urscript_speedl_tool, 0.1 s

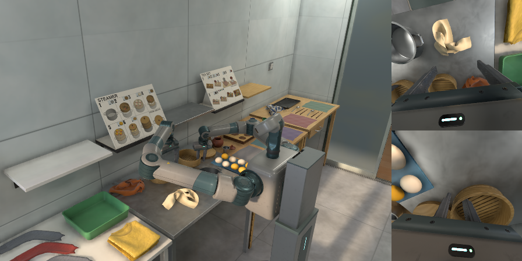R 49 1092 1951, -8 97 25, -95 0 -30, 37. L -150 920 1544, 0 100 0, -67 0 -74, 128. Base. Camera 1126, 1 40 92, 100 -1 0

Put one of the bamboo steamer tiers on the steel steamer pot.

speedl(in_tool([-0.026, 0.002, 0.006, 0.12, 0.00, 0.42]), a=5) # right
rq_move(183) # right
speedl(in_tool([0.000, 0.000, 0.000, 0.00, 0.00, 0.00]), a=5) # left
rq_move(0) # left
set_base([0.000, 0.000, 0.00])
